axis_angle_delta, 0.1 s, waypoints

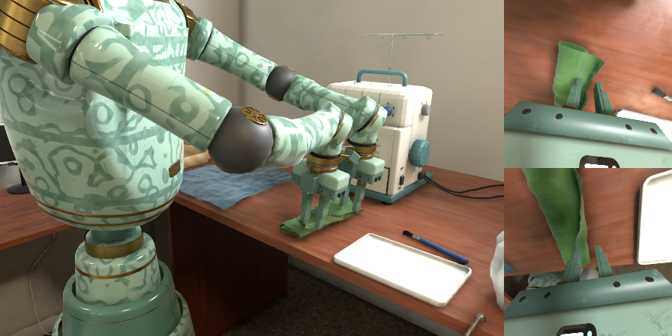R 436 55 42, -11 6 -99, 83 -55 -12, 26. L 519 170 39, -8 5 -100, 83 -55 -10, 24. Base. Camera 459 -761 416, -18 93 -31, 98 19 0

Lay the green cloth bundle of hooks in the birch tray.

right position: 0.0 0.0 -0.2; rotation: -0.50 -0.87 0.00 2.2
left position: -0.4 -0.3 0.0; rotation: -0.51 -0.86 -0.01 1.4
base: 0.0 0.0 0.0
